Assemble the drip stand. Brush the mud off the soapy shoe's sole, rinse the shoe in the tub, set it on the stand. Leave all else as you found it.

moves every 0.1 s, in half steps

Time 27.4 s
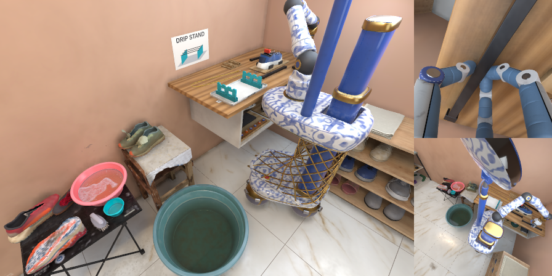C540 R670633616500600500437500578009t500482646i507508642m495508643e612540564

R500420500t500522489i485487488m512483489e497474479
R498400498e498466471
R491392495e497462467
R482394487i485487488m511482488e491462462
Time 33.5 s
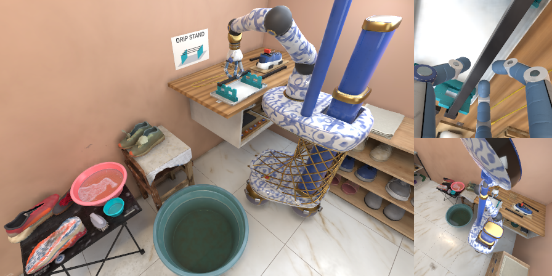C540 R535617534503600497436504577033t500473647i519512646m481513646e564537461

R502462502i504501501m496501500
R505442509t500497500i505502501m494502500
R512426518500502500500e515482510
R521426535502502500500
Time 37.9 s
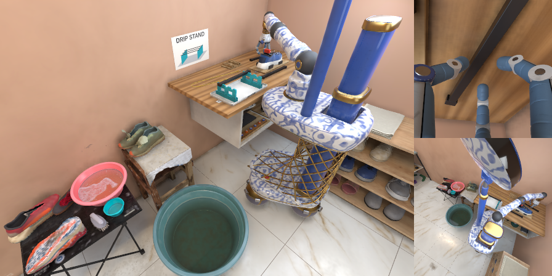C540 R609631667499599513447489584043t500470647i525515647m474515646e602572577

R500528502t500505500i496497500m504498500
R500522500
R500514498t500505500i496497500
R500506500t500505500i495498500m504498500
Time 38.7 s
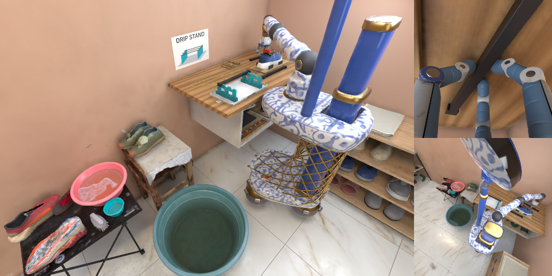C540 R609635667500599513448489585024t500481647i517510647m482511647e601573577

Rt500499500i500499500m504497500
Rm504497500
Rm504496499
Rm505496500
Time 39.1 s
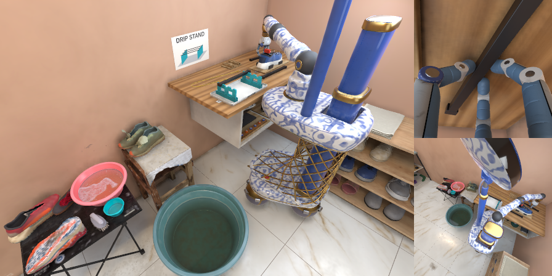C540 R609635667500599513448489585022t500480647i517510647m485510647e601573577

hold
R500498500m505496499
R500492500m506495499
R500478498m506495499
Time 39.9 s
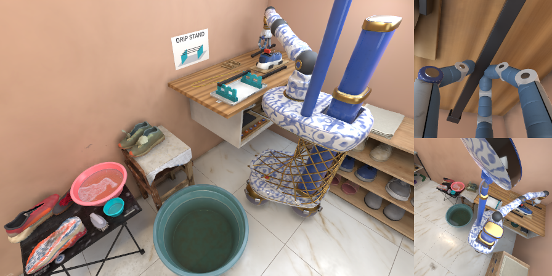C540 R609619665499599512447489584009t500480646i508506643m496507644e603568576

R497396467498496500500t500524488i486488490e487446478
R490402454498496498500t500523488i482488487m515483486e464438471
R482414441t500522489e440428451
R469436423498498498500m514482487e421422434
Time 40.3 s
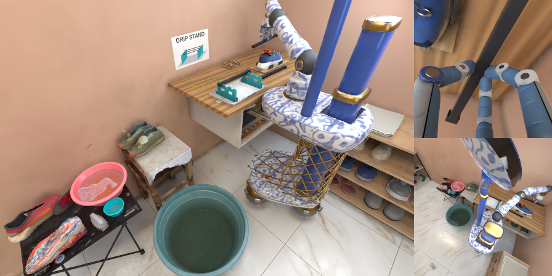C540 R607600655500599512446490583009t500481646i507507643m496507644e596554569

R458460409496498497500e412428421
R451480402496496497500e414434411
R450492398m514481486e425442406
R448498396496498497500e435450404
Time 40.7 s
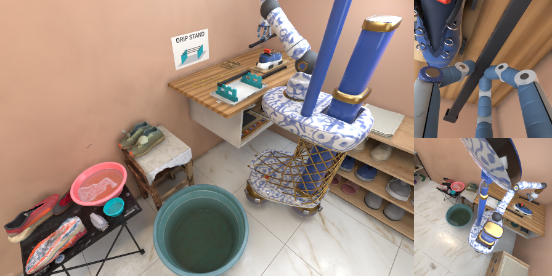C540 R597596634500599511444491582008t500480646i506506643m495506645e579540550

R448500396496498497500e447456404
R448500398496496497500e457460403
R448502398t501523488i484488487m513480486e466464402
R446502397494498497500e471470403
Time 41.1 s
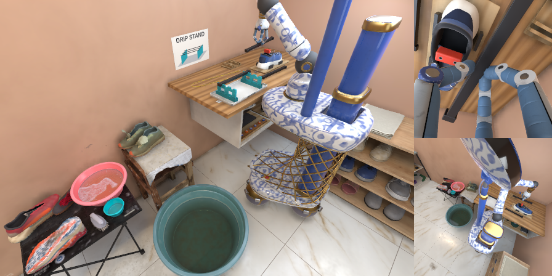C540 R588596616501599511442492581008t500480646i506506643m495506645e570531529

R446502397494498497500e478474402
R446500399496496497500e484478403
R446500397t501523488m512479487e490482402
R446500397496498497500e494488402
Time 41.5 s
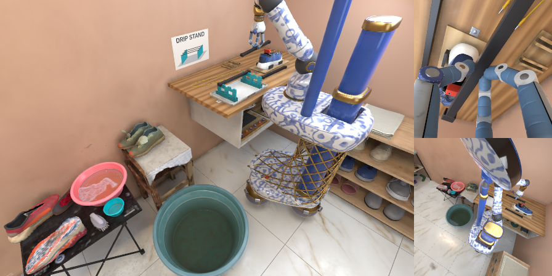C540 R575596592502600509440494580008t500480646i506506643m495506645e567525508

R446502397496498497500t501523487e496494402
R448502398496496497500e497500405
R448500398496496497500e499506405
R446500397t501524487m512479487e501512407
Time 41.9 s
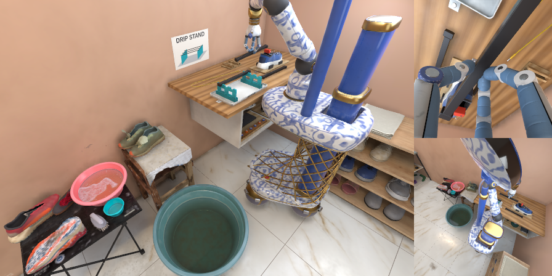C540 R565596571503600507438496578008t500480646i505506642m494506645e567525487

R446500399496498499500t501524487m511479487e505518410
R448500398496496499500t501524487i486488488e507522412
R448500398496496497500t501524487
R446502397
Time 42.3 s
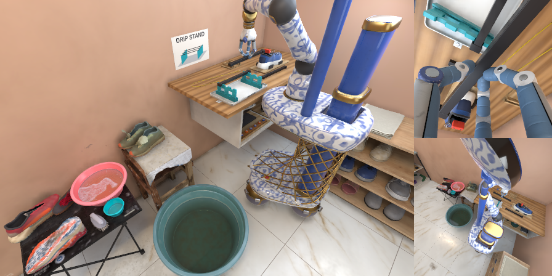C540 R555596553503600506436497577008t500480646i504507642m493505645e568529468

R446504399496498497500
R449514404
R454532413496496499500t501524487i488487489m512480488e511534437
R464548430
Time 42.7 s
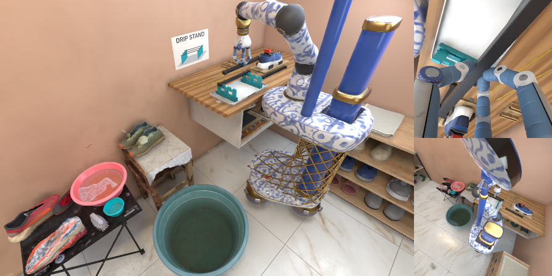C540 R544601531505600505435500576008t500480646i503507642m493505646e572535453

R474558454498498500500
R486552474
R495534489t501524487i489486489m511480488
R498514498
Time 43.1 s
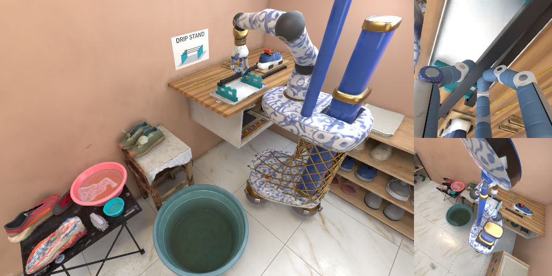C540 R542610526505600504434500576008t500480646i503507642m492505646e572540449

R500504502
hold
hold
R502500500498498500500t501524486i490485489m510481489
R502504500498494502500
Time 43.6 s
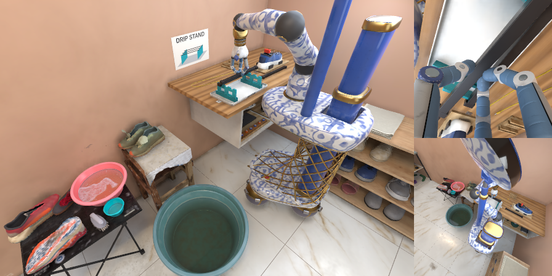C540 R541610526505600504434500575008t500480646i503506642m492505646e571540449

R504506501495490503500
R504508501493488505500
R504510503493486505500
R504510503493486505500
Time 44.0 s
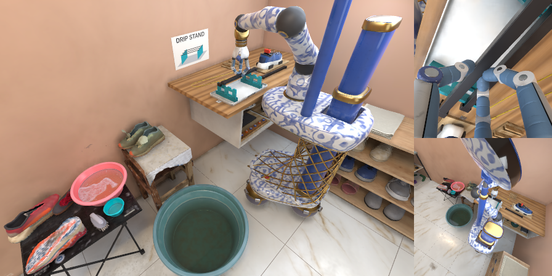C540 R542612526502600500428501569008t500480646i503506642m492505646e572536452

R504506503495490503500t501525487i491484489m510482490
R502502502497494504500
hold
R500500500
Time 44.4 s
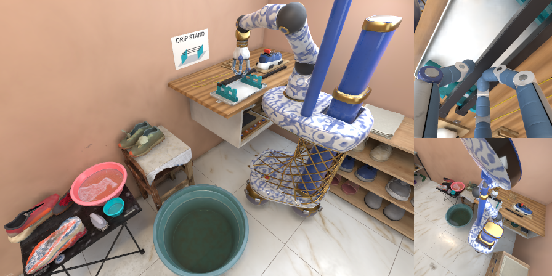C540 R542613527499600498425501566008t500480646i503506642m492505646e573534453

hold
Rt501525486i491483489m509483490
hold
R500500500
R500502500
R500504500500500498500t501525486i492482489m509484491
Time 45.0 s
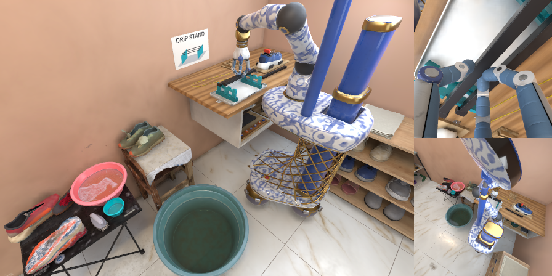C540 R542614527499600498425501566008t500480646i503506642m492505646e573534453

R500506500
R498508500
R500512500
R500514500e490510499
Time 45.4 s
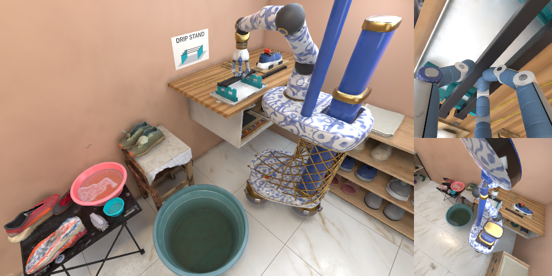C540 R542616527500600498425502566008t500479646i504506642m492505646e572535454

R500516500t501525486i492481489m508484492
R500514500
hold
R500502502
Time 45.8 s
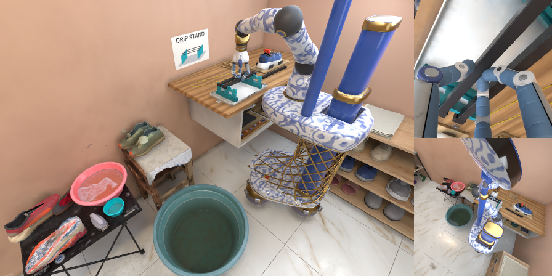C540 R542618527500600498425502566008t500479646i503506642m492504646e571536453

R500502500
hold
hold
R500498500t501520490i492488491m507489494
R500496500t500507497i498495497m502496498
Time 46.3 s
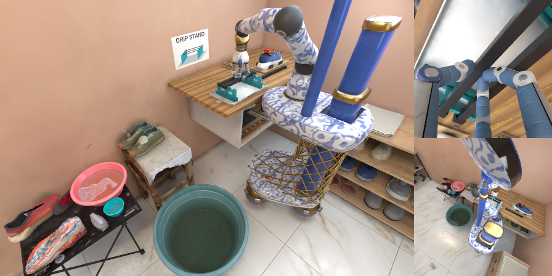C540 R542618527500600498425502566008t500479646i503506642m492504646e571536453

Rt500499500i501500500m499500500
Rt500499500i501500500m499500500
Rt500499500i502501500m498501500
Rt500499499i502501500
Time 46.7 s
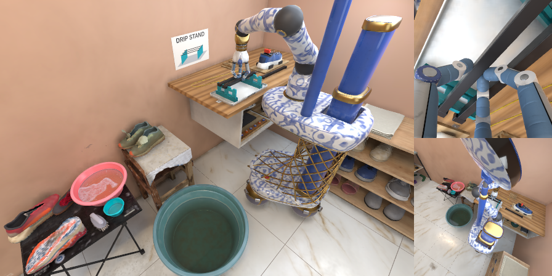C540 R542618527500600498425502566013t500476647i505507642m490506646e571536453

Rt500495499i508504501m494503499
R500496500t500492499i516506503m487507500
R500490500t500495501i515505504
R502478500t500500501i510503503m492505501
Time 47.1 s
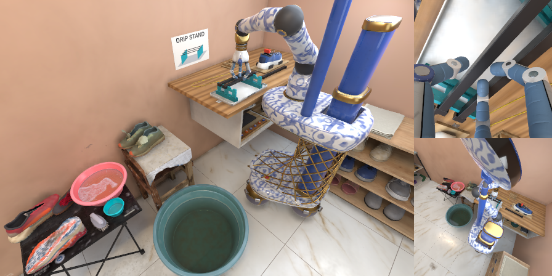C540 R542617527500600498425502566029t500470646i515511644m483510646e571536453

R502464502500502500500t500503501
R507446507t500501500i505502501m496502501
R516430514500502498500t500499500
R534426529500504498500e514480514
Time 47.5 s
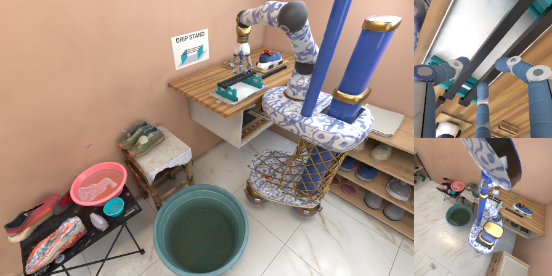C540 R543608527500600498425501566039t500472647i523514646m476514647e575533454

R554438546500504500500m499501500e508476525
R570458561500504500500
R581478570500504498500i501500500
R584492575500506498500
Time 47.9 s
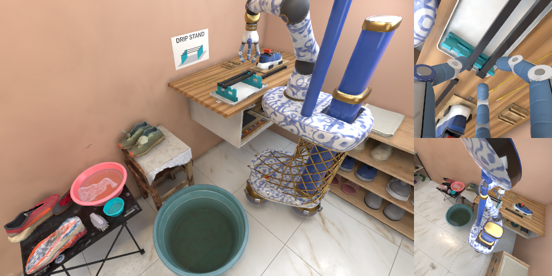C540 R557597539500600498427501569042t500471647i525515646m475515647e576527461

R586500577
R588500577502504498500
R588500577502504498500
R588500575502506498500
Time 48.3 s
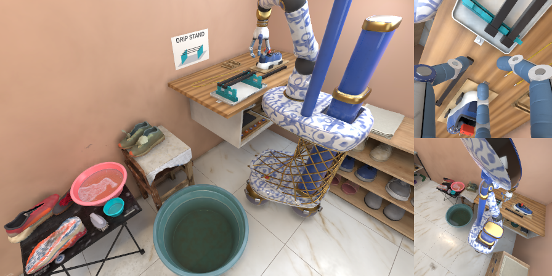C540 R574596555500600498430501571043t500471647i526515647m475515647e578519476

R588502577502506498500e519476578
R588502577e525476580
R588502577502504498500
R586506575502504498500
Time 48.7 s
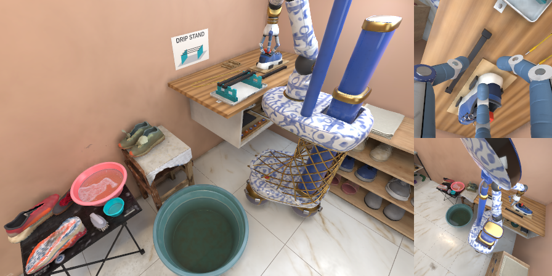C540 R592597571500600498432501573043t500471647i526515647m475515647e584514493

R583520572502504498500
R572540563502506498500e525498578
R555566550504506499500e497512574
R536588533e478520568
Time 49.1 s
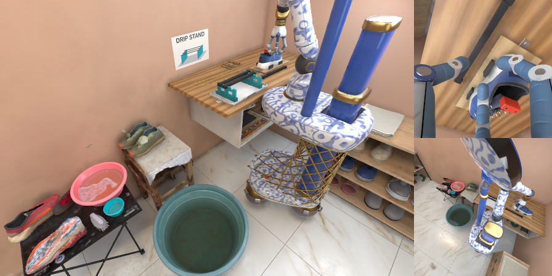C540 R607605584500600499435501576043t500471647i526515647m475515647e589513510

R518598517502504498500e473524561
R507590507502504498500e475524549
R502568502e481520534
R500540500502502500500
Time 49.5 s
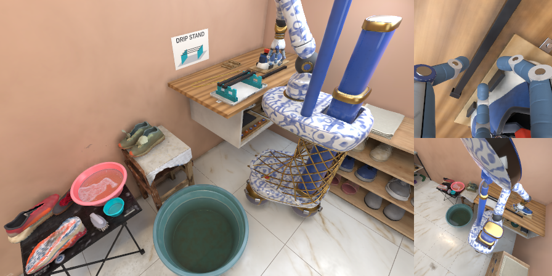C540 R610622586501600499436501577043t500471647i526515647m475515647e584518521

R500518500
hold
hold
hold
R500504500
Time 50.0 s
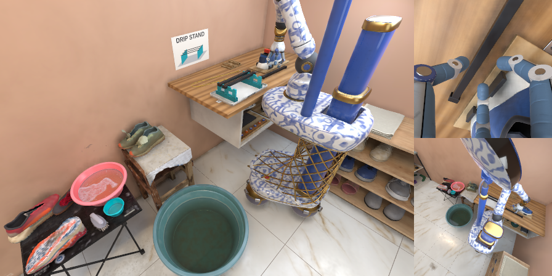C540 R610625586500600500437501578043t500471647i526515647m475515647e584518522

R500512502
R501524504
R501532504
R502534502502500500500
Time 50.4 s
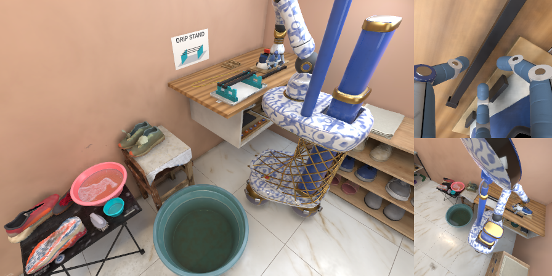C540 R610629587500600500437501578043t500471647i526515647m475515647e583520525

R500532500t500504500i498499500m503498500
R500524500t500506500i496498500m505497500
R500516500t500506500
R500508500t500506500i496498500m505497500
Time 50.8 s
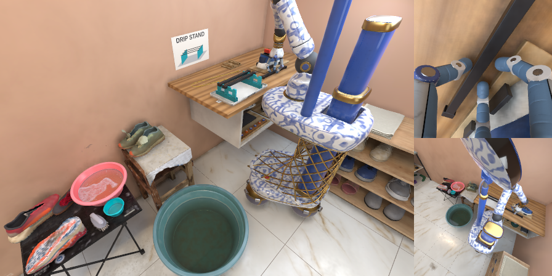C540 R610634587500600500437500578036t500475647i523514647m478513647e582521528

R500504500t500506500i496498500m505497500
Rt500506500i496497500m505497500
Rt500506499i496497500m505497499
Rt500502499i496497500m505497499
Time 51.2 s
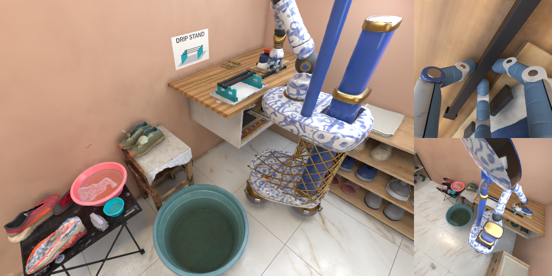C540 R610635587500600500437500578025t500480648i519511647m483510647e582522528

Ri496497500m501499499
Ri495497500
Ri495497500
Ri494497499m500499500
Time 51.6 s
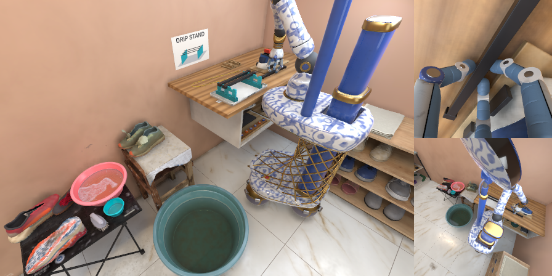C540 R610635587500600500437500578022t500480647i516509647m484510647e582522528

Rt500506498i493496497m506496498
Rt500514493i485491490m516490491
R500496500t500522489i478486484m523485484
R500486500t500523487i481485485m520485485
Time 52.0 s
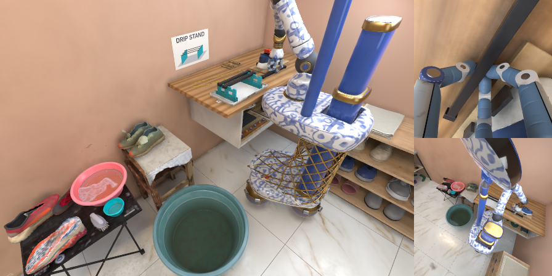C540 R610635587500600500437500578010t500481646i506508643m494508643e582522528

R500466500t500524487i487485489m513486490e503490480
R500448500m512485490e506484471
R500424500t500522488i488484489m511485490e516476458
R500406498i488483489m511484490e525470449
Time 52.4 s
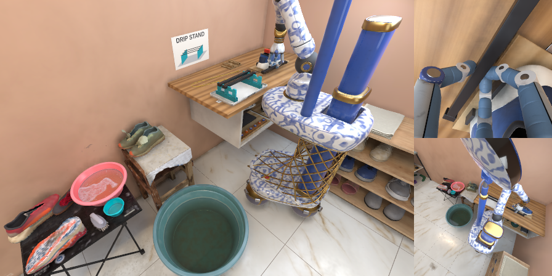C540 R610624587500600501437500578009t500482646i506508643m494508643e584518522

R495396493500498500500e531470442
R488394488t500523488i489483490m510484490e531472440
R472406472e526478431
R456426455498500500500i490482489m509483490e513486425
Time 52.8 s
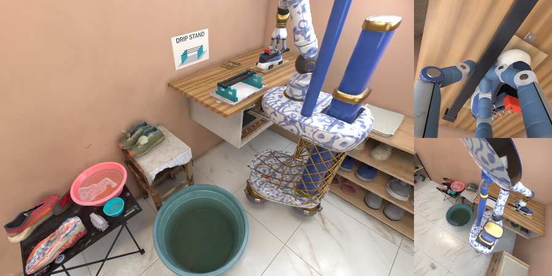C540 R608605585500600501436499577009t500481646i506507643m494507643e591512508

R438452439e487498419
R428474427498498500500t500524487i491482490e462512416
R419488420i492482490m508483491
R417496417
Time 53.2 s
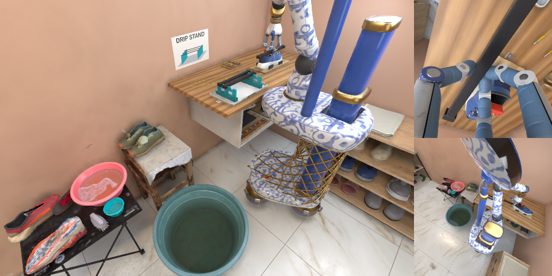C540 R593596570501600501436500577009t500481647i506507644m494507643e585514490

R419500418
R419500418498498502500t500524486i493481491m507483491
R419500416
R419500416i494481491m506483492
